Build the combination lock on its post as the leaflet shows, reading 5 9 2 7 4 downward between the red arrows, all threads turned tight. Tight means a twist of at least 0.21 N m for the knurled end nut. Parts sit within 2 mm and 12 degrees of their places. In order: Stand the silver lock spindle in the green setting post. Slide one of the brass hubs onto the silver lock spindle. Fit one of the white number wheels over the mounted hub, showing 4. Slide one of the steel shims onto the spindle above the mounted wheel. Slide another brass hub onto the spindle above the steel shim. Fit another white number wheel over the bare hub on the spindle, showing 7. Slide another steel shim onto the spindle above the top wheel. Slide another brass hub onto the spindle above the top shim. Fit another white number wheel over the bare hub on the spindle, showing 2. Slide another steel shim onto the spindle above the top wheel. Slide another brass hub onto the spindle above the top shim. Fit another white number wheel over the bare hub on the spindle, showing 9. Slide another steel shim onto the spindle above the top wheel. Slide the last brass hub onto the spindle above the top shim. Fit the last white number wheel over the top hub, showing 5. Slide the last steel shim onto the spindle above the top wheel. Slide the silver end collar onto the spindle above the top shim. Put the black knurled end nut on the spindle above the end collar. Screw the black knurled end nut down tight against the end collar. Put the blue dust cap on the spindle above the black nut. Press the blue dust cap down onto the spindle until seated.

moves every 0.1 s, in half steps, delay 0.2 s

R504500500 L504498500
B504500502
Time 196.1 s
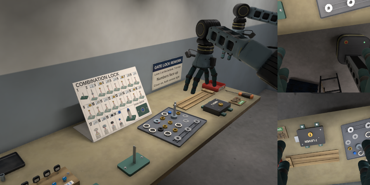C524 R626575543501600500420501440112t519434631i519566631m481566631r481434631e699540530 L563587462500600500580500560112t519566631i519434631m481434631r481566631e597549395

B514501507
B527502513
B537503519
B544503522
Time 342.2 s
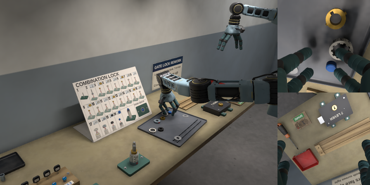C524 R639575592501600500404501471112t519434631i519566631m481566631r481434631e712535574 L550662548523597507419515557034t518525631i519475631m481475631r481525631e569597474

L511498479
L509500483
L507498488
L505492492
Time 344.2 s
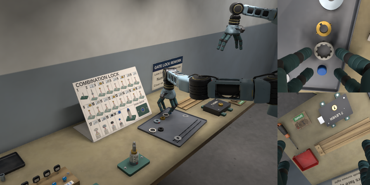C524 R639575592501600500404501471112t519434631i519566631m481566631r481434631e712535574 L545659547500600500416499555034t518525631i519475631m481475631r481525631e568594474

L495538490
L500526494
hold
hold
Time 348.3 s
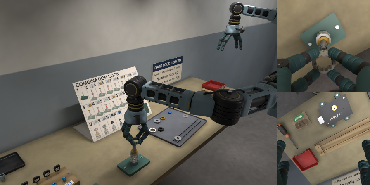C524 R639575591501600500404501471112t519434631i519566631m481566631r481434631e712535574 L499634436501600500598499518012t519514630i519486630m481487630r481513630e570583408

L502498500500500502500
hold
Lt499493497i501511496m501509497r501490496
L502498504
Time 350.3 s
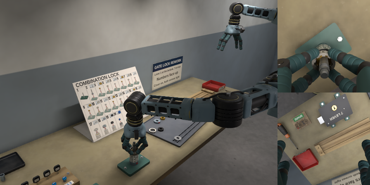C524 R639575591501600500404501471112t519434631i519566631m481566631r481434631e712535574 L498648441500599511599498516012t519514630i519486630m481486630r481513629e569586409

Lt499494498i501512495m501510496r501490496
Li501511495m501510496r501489496
Li501511495m501510496r501489496
Li501511496m501510496r501490496
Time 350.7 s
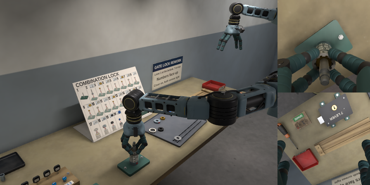C524 R639575591501600500404501471112t519434631i519566631m481566631r481434631e712535574 L498649441501600501599498516012t519514630i519486630m481486630r481514630e568586411

Li501511496m501510497r501490496
Li501511496m501510497r501489496
Li501511496m501510496r501489496
Li501511496m501510496r501490496
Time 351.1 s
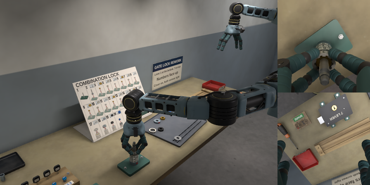C524 R639575591501600500404501471112t519434631i519566631m481566631r481434631e712535574 L498649441501600501599498516012t518514630i519486630m481486630r481514630e568586412

L504498500i501511496m501510496r501490496
Li501511496m501510496r501490496
Li501511496m501510496r501490496
Li501511496m501510496r501490496
Li501511496m501510496r501490496
Li501511496m501510496r501490496
Li501511496m501510496r501490496
Li501511496m501510496r501490496
L504500500i501511496m501510496r501490496
L504504500i501511496m501510496r501490496
L504506500i501511496m501510496r501490496
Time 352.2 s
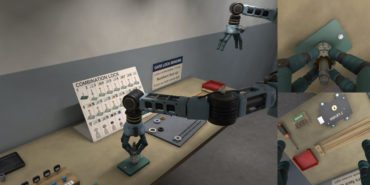C524 R639575591501600500404501471112t519434631i519566631m481566631r481434631e712535574 L498649441501600501599498516012t518514630i519486630m481486630r481514630e568586411

Li501511496m501510496r501490496
Li501511495m501510496r501490496
Li501511495m501510496r501490496
Li501511496m501510496r501490496
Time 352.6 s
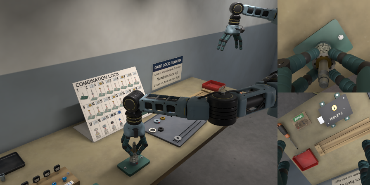C524 R639575591501600500404501471112t519434631i519566631m481566631r481434631e712535574 L498650441501600501599498516012t518514630i519486630m481486630r481514630e568586411

Li501511496m501510496r501490496
Li501511496m501510496r501490496
Lt500496499i501508497m501507497r501493497
Lt500510504i501494503m501493503r501507503
Lt500527505i500471505m500471505r500529505
Lt500538503i500460503m500463504r500538504
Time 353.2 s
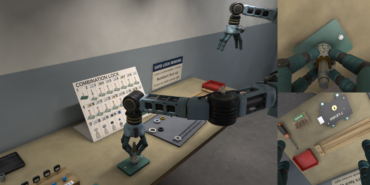C524 R639575591501600500404501471112t519434631i519566631m481566631r481434631e712535574 L498650441501600501599498516013t519515630i519486630m481486630r481514630e568586411

Lt500538498i500460499m500460499r500541499
Lt500525496i500474497m500472496
Lt500515497i500482497m500481496r500518496
hold
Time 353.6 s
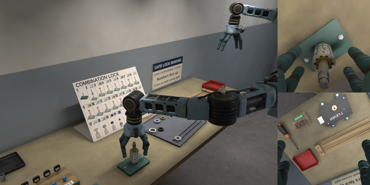C524 R639575591501600500404501471112t519434631i519566631m481566631r481434631e712535574 L498650441501600501599498516093t519556634i519447634m481448635r481553634e568586411

Lt500503499
L502484500t500488499i500510499m500510499r500490499
L502462500t500488500
L506430504500498500500t500489499i500510499m500510499r500489499
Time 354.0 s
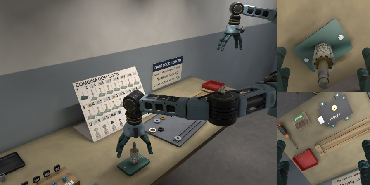C524 R639575591501600500404501471112t519434631i519566631m481566631r481434631e712535574 L498650441501600501599498516112t519566631i519434632m481435632r481565631e568586411

L513402509500496500500t500489499i500510499m500510499r500489499
L534400524500488500500t500489497i500511499m500511498r500488497
L563422548500478500500t500487490i500511495m500512493r500487491
L588462566498468500500t500482482i500513488m500514486r500484485
